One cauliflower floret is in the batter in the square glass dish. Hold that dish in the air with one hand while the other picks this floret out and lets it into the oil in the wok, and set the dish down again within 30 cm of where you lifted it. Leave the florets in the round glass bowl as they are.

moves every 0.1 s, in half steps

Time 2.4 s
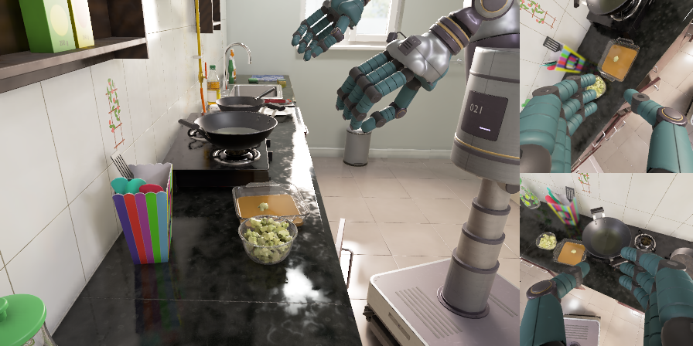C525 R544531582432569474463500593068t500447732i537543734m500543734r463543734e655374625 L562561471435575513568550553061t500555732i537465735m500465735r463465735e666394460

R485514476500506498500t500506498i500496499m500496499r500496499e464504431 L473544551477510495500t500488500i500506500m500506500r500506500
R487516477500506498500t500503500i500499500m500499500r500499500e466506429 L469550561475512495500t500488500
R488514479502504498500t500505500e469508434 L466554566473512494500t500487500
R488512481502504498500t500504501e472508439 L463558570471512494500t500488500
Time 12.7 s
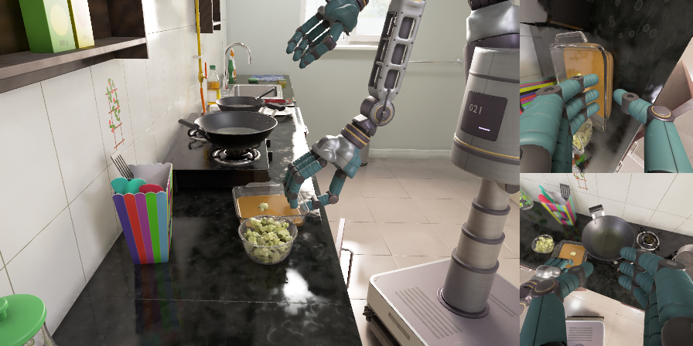C525 R539536574433571478469500595059t500455732i537542734m500542734r463542734e648376605 L533636500440580491579560512029t500530731i537472735m500472735r463472735e614458511

L502502498499500506500i500505500m500505500r500505500
L504502499498500508500t500497501i500505500m500505500r500505500
L504500499500500510500t500497501i500505500m500505500r500505500
L504500499499500512500t500496501i500505500m500505500r500505500
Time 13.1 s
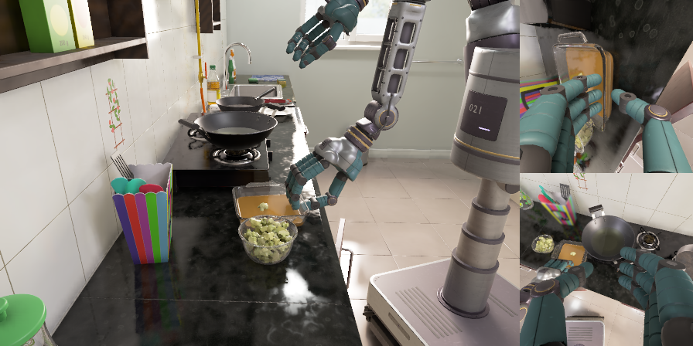C525 R539536574433571478469500595059t500455732i537542734m500542734r463542734e648376605 L533636500436576490575565511018t500525732i537478735m500478735r463478735e613461512

L504504499499500514500t500496500i500505500m500505500r500505500
L504504499497500516500t500495500i500505500m500505500r500505500e495536515
L504502499497500516500t500499500i500505500m500505500r500505500
L502500500497500514500t500501500i500505500m500505500r500505500
